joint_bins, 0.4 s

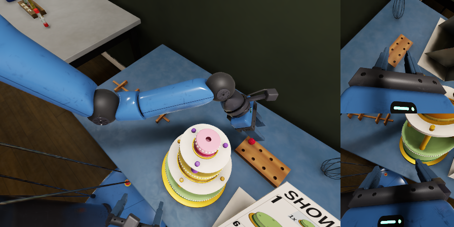R joints 2 -51 137 41 -63 113, 227 -90 154, 42 57 -71, 81 -59 0, 94. L joints -19 20 84 21 -61 152, 646 -57 187, 52 -52 -68, -70 -72 1, 43. Torso joints 768. Base. Camera 302 -142 669, 20 47 -86, 91 -42 -2

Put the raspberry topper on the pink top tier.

128 128 128 128 128 128 255 131 153 40 143 191 106 118 128 128 128 128
